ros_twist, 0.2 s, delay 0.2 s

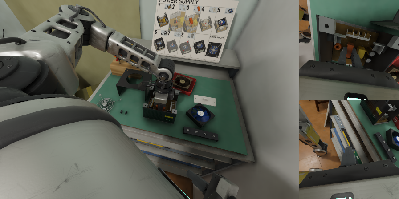R 231 -13 29, 17 76 -63, 86 20 47, 0. L 368 241 48, 0 0 -100, 87 49 0, 16. Base. Head 44 51. Camera 95 53 504, 45 44 -78, 69 -72 0

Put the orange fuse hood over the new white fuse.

right_twist: {linear: {x: 0.000, y: 0.000, z: 0.000}, angular: {x: 0.00, y: 0.00, z: 0.00}}
right_gripper: {position: 0.000}
left_twist: {linear: {x: 0.000, y: 0.000, z: 0.000}, angular: {x: 0.01, y: 0.01, z: 0.00}}
left_gripper: {position: 0.000}
cmd_vel: {linear: {x: 0.000, y: 0.000}, angular: {z: 0.00}}
head: {pan: 0.00, tilt: 0.00}
